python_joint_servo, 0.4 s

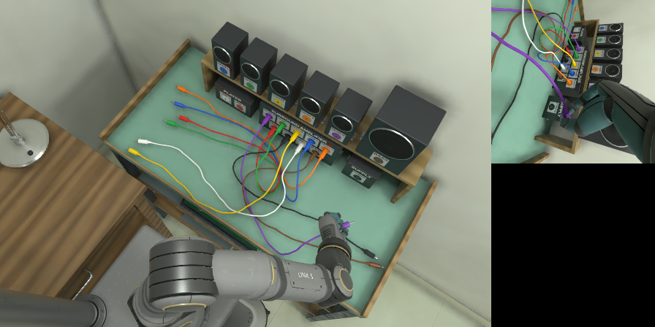R joints 22 10 -29 128 -97 -53 -1, 417 -210 162, 57 -35 -75, 56 83 3, 3, tips 12 27 104, 14 47 105, 5 38 53. Torso joints 589. Base. Camera 111 -148 1062, 32 21 -92, 56 -83 0
arm.servo_j([0.392, 0.180, -0.499, 2.240, -1.696, -0.927, -0.014])
arm.gripper.move(0.003)
arm.move_thumb(0.012, 0.027, 0.104)
arm.move_index(0.014, 0.047, 0.105)
arm.move_middle(0.005, 0.038, 0.053)
torso.move(0.589)
base.move(0.000, 0.000, 0.000)

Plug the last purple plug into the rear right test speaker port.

arm.servo_j([0.305, 0.246, -0.413, 2.008, -1.902, -1.119, 0.140])
arm.gripper.move(0.000)
arm.move_thumb(0.013, 0.033, 0.102)
arm.move_index(0.014, 0.043, 0.103)
